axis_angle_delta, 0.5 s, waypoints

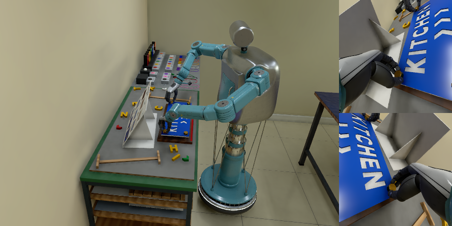R 432 -261 898, 2 2 -100, 93 37 3, 20, tips 14 30 124, 24 65 125, 7 64 125. L 549 114 897, 1 -3 -100, -47 88 -3, 19, tips 16 -30 124, 24 -64 125, 6 -65 125. Base. Camera 811 1461 1820, -18 -85 -50, -98 19 2

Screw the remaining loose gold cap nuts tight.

right position: 0.4 0.0 0.0; rotation: 0.00 -0.01 -1.00 53.7; gripper: 0.5; thumb: 0.2 1.4 -0.4; index: -0.1 -0.6 -0.2; middle: 0.0 -0.5 -0.2
left position: 0.1 -0.1 0.0; rotation: -0.01 0.00 -1.00 40.3; gripper: 0.5; thumb: -0.1 -1.5 -0.5; index: -0.1 0.6 -0.2; middle: 0.0 0.6 -0.2
base: 0.0 0.0 0.0
